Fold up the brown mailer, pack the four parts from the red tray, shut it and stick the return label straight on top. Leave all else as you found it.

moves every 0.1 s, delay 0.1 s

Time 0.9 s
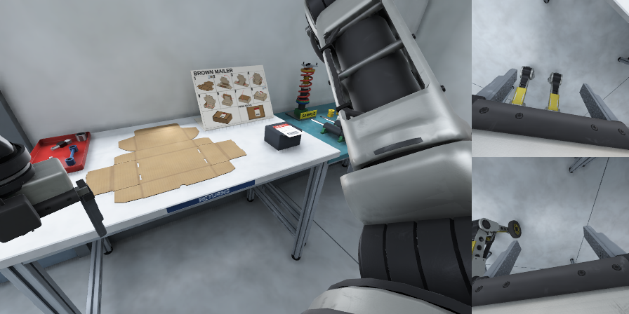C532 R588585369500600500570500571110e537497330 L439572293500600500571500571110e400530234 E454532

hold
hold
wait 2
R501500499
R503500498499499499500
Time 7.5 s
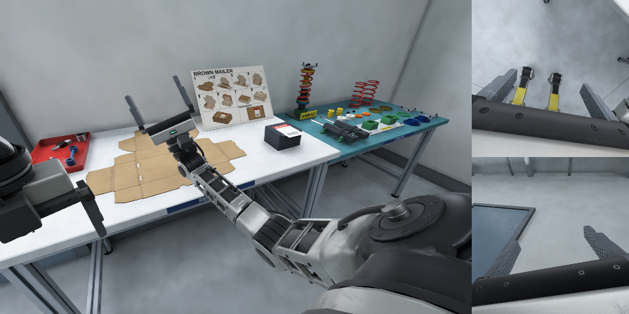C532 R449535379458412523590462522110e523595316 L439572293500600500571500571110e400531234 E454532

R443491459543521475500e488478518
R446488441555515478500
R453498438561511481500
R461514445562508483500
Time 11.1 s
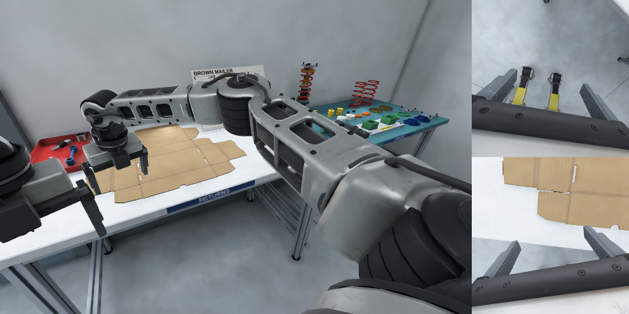C532 R427592361483597517572501570110e506531335 L439572294500600500571500571110e400531234 E454532

R500500501500499500500e500495499
Re500495499
R500499500
hold
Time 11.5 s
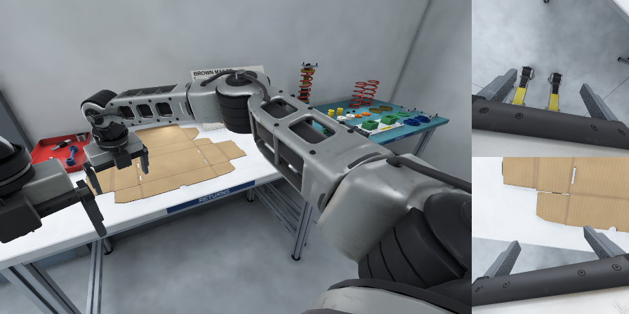C532 R427592362483597517571500571110e506530335 L439572294500600500571500571110e400531234 E454532

hold
B500500495
B501500484
B501500471
R501500501 B502500458
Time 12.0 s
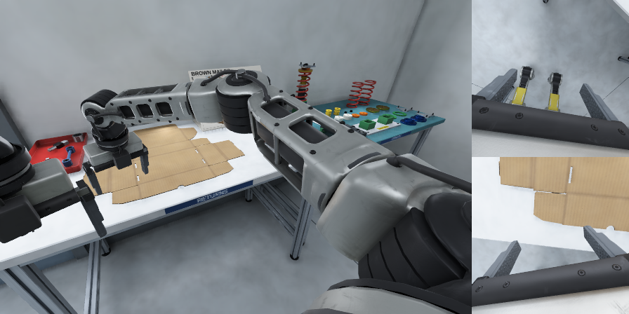C532 R427592362483597517571500571110e506530335 L439572294500600500571500571110e400531234 E454532

R502500501 L501500501 B502500447
B502500437
B503500430
B503500425
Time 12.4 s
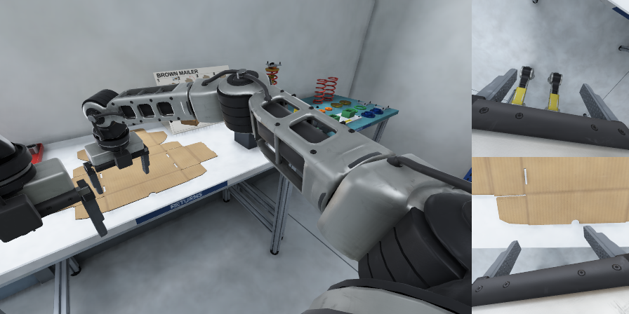C532 R427592362483597517571500571110e507530335 L439572294500600500571500571110e401531234 E454532

R500500500 B503500423
B503499423
B503499426
B503500431
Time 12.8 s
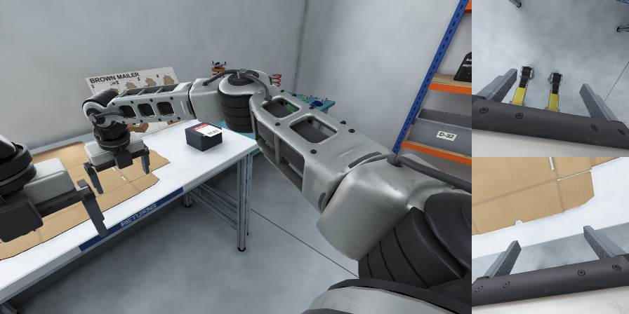C532 R427592362483597517571500571110e506530335 L439572294500600500571500571110e400531234 E454532

B502500437
B502500446
B502500457
R499500500 B501500470
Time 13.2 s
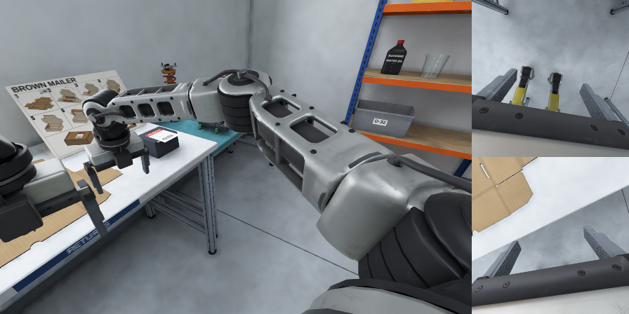C532 R427592362483597517571500571110e506530335 L439572294500600500571500571110e400531234 E454532

L499500499 B501500483
R498500498 B503500497
L499500499 B512500510
B525501522
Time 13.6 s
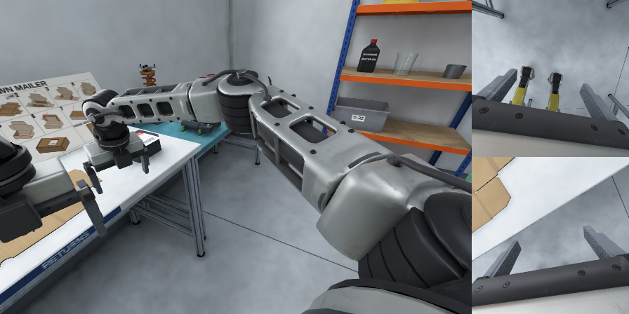C532 R427592362483597517571500571110e506530335 L438572294500600500571500571110e400531234 E454532

B539501532
B551502540
R499501500 B558502546
B562503550
